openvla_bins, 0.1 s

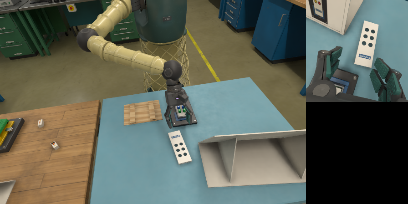R 118 89 822, 17 94 28, -98 20 -7, 78. Base. Camera 713, -10 -72 -69

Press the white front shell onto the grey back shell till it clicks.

126 136 119 116 130 126 177 128 128 128
